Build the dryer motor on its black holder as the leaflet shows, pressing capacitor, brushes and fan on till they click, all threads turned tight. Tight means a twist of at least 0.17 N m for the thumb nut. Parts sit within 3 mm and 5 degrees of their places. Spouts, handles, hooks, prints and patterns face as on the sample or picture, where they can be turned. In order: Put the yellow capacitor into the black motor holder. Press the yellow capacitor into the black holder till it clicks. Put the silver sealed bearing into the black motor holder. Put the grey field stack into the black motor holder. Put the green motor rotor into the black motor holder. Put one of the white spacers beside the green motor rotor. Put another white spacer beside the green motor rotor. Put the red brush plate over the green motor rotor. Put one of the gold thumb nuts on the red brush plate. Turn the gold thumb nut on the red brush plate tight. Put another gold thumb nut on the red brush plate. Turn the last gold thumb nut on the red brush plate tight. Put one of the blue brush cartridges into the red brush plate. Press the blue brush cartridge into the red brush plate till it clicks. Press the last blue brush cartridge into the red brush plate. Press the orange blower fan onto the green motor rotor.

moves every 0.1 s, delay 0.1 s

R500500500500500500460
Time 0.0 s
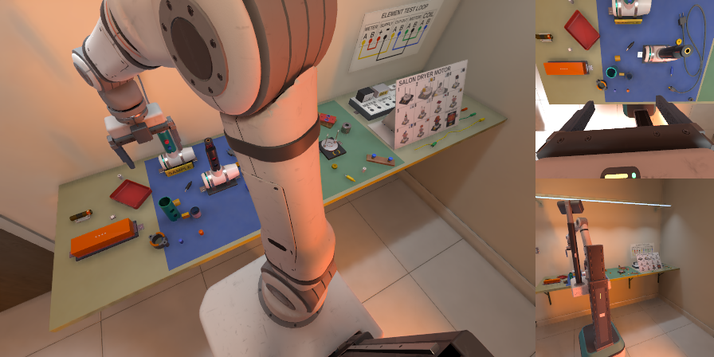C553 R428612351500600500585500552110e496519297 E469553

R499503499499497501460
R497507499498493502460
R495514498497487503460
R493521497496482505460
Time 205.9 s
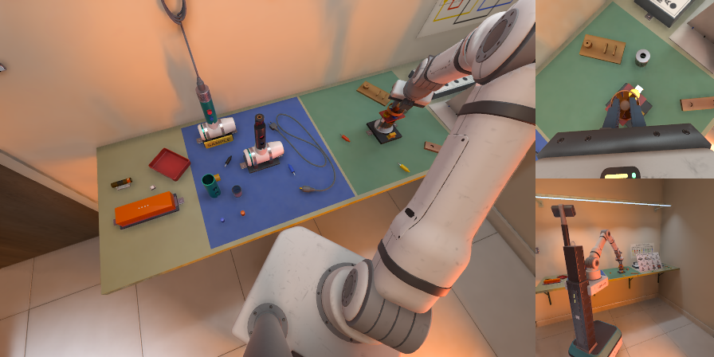C563 R616657405518589542593500462017e578545316 E528563

R500514500
R500517500
hold
R501502501499500500500
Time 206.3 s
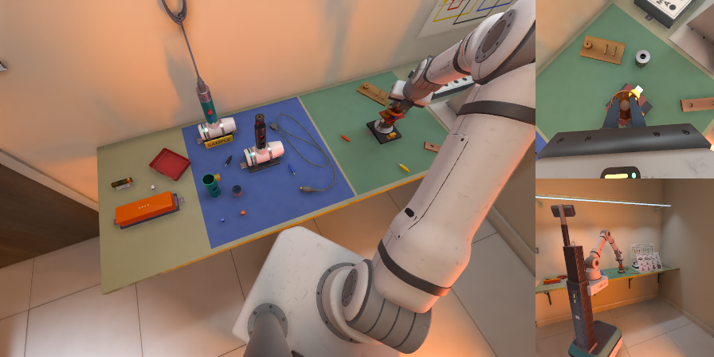C562 R616657406518588543593499462017e578545317 E528563

R500502500499500501500
hold
R500502500
hold
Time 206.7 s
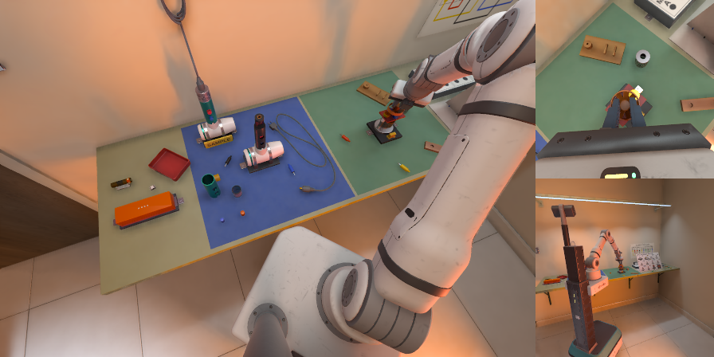C563 R616657405518589542593500462017e578545316 E528563

hold
R500501499499500501500
R500500499499500501512
hold
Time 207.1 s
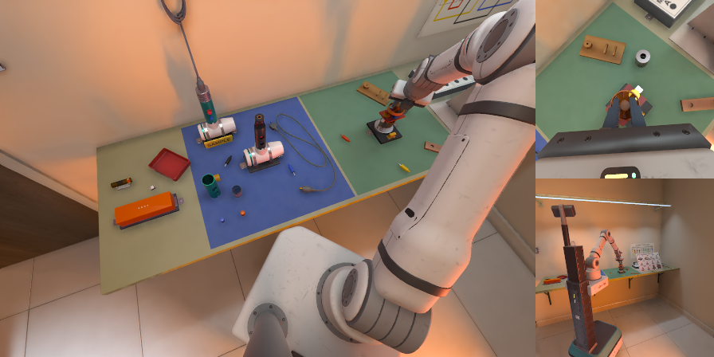C563 R616657405517589542593500462017e578545315 E528563

hold
R499500499499500500500
hold
hold
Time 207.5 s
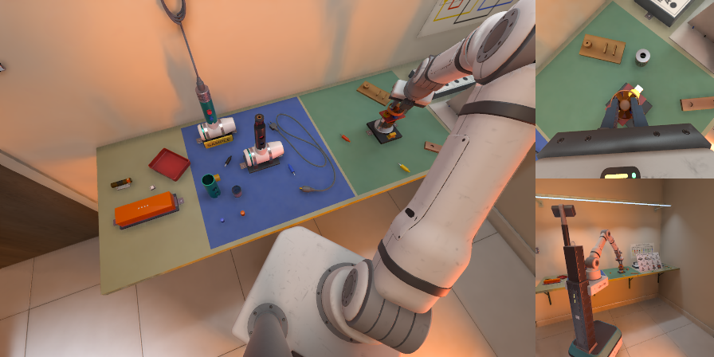C563 R616657405517589541593500462029e578545315 E528563

hold
hold
R500489500
R499478498500500500540
R495466487500500500540
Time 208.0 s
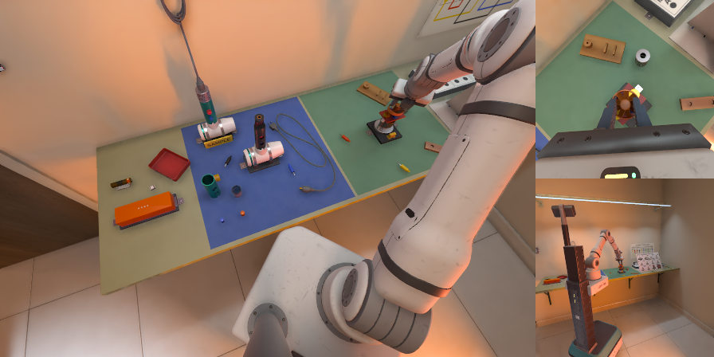C563 R616653405517590541593500462029e577543314 E528563

R489462474500500500540
R485462466500500500532
R485467466
R488476474
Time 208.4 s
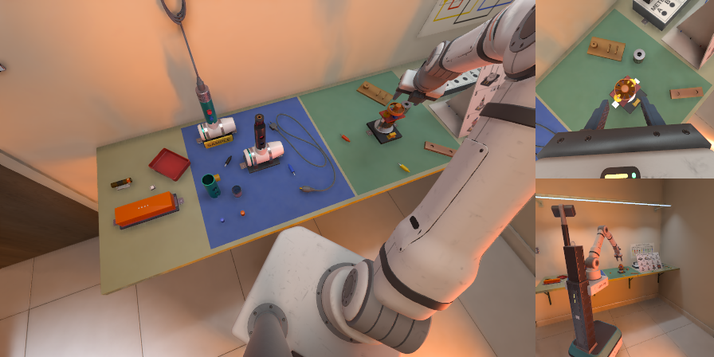C563 R611639393517589541593500462065e571531301 E528563

R493484483
R497492492
R499497498
hold
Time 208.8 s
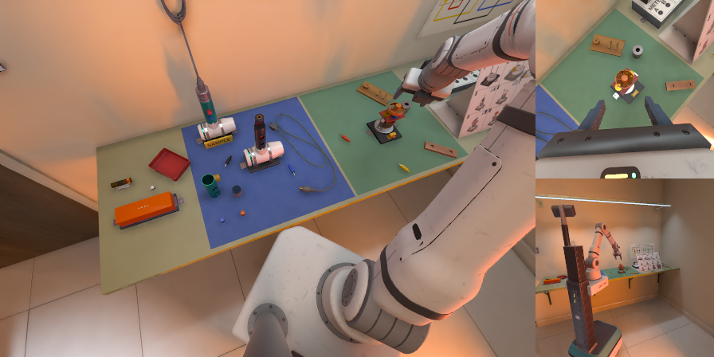C563 R609634389517590541593500462070e569528296 E528563

hold
hold
hold
hold
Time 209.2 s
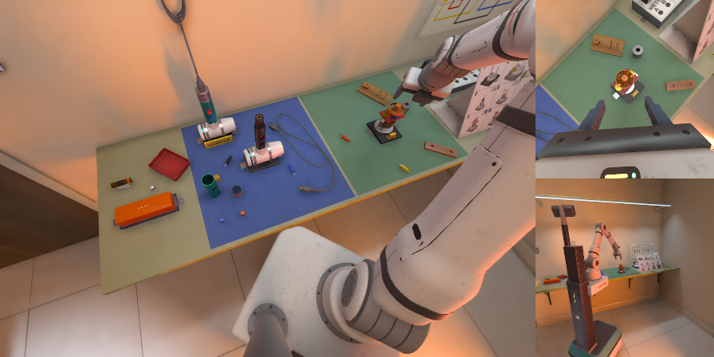C563 R609634389517590541593500462070e569528296 E528563

hold
hold
hold
hold
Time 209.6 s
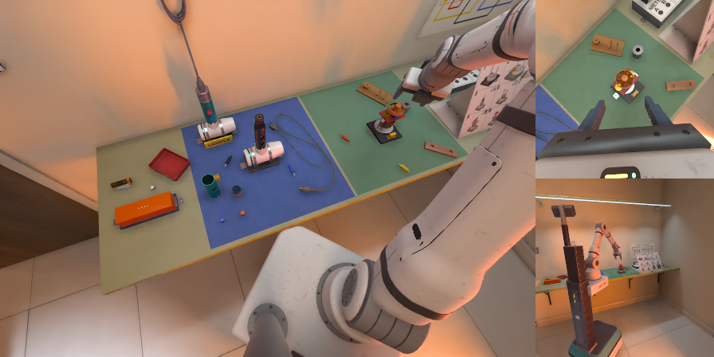C563 R609634389517590541593500462070e569528296 E528563

done
